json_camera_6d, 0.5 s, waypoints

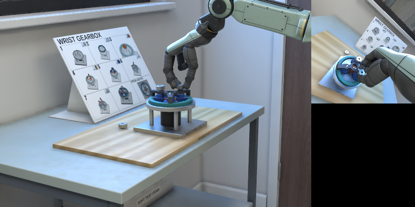R 75 -60 1516, 1 97 25, -81 -14 56, 16, tips 18 39 148, 31 75 149, 8 73 149, -13 51 68. Camera 451, -2 -97 -24
{"arm": {"position": [0.075, -0.060, 1.516], "rotation": [-0.580, 0.207, -0.788, -0.815, -0.139, 0.563], "gripper": 0.016, "thumb": [0.018, 0.039, 0.148], "index": [0.031, 0.075, 0.149], "middle": [0.008, 0.073, 0.149], "ring": [-0.013, 0.051, 0.068]}}

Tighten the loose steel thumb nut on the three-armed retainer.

{"arm": {"position": [0.073, -0.059, 1.515], "rotation": [-0.927, 0.110, -0.359, -0.375, -0.234, 0.897], "gripper": 0.001, "thumb": [0.024, 0.061, 0.141], "index": [0.029, 0.064, 0.146], "middle": [0.007, 0.064, 0.145], "ring": [-0.013, 0.052, 0.068]}}
